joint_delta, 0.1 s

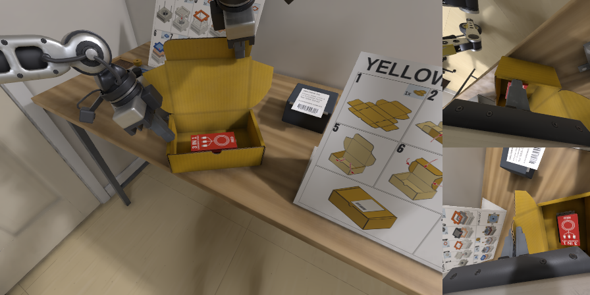R joints 116 12 -108 74 -90 80 -31, 582 -62 218, 45 -14 -88, -89 -6 -45, 2. L joints 99 44 -105 99 -70 58 -38, 464 102 82, 3 -44 -90, 100 6 1, 0. Torso joints 335. Base. Head -2 47. Camera 118 -3 407, 68 -3 -73, -4 -100 0

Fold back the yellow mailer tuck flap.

R522527431641322398700498 L496498497497498500499500 B500500500
